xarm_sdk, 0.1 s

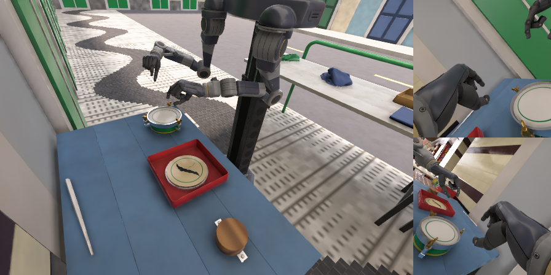R 421 -178 201, 34 61 -72, 35 62 70, 30, tips 15 16 125, 15 77 125, 6 44 74, -10 40 66, -22 39 60. L 412 72 193, 66 -25 -70, -63 32 -71, 13, tips 15 -27 124, 16 -67 125, 6 -43 74, -10 -40 66, -21 -39 59. Base. Camera 639 748 577, -40 -66 -64, -88 47 7
right.set_servo_cartesian([420.9, -178.1, 200.6, 135.7, 0.1, 150.6])
right.set_gripper_position(262)
right.move_thumb(14.7, 15.8, 124.8)
right.move_index(14.7, 77.2, 124.9)
right.move_middle(6.5, 43.7, 73.9)
right.move_ring(-9.7, 40.4, 66.0)
right.move_little(-21.7, 39.4, 59.6)
left.set_servo_cartesian([412.4, 71.7, 192.8, -134.8, 3.3, -113.9])
left.set_gripper_position(114)
left.move_thumb(14.5, -27.1, 124.1)
left.move_index(15.6, -66.6, 125.0)
left.move_middle(6.4, -43.4, 73.9)
left.move_ring(-10.0, -40.1, 66.0)
left.move_little(-21.1, -39.2, 59.3)
base.move(0.0, 0.0, 0.0)

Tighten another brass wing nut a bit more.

right.set_servo_cartesian([420.1, -179.2, 200.8, 134.9, -0.2, 150.0])
right.move_thumb(14.6, 16.1, 124.8)
right.move_index(14.7, 76.8, 124.9)
right.move_middle(6.5, 43.7, 73.6)
right.move_ring(-9.7, 40.4, 65.5)
right.move_little(-21.4, 39.4, 58.7)
left.set_servo_cartesian([417.5, 91.0, 198.9, -130.5, 0.4, -106.1])
left.set_gripper_position(119)
left.move_thumb(14.4, -26.9, 124.6)
left.move_index(15.5, -66.4, 125.4)
left.move_middle(6.3, -43.6, 73.7)
left.move_ring(-10.0, -40.4, 65.7)
left.move_little(-21.5, -39.1, 59.2)
base.move(0.1, 0.1, 0.0)
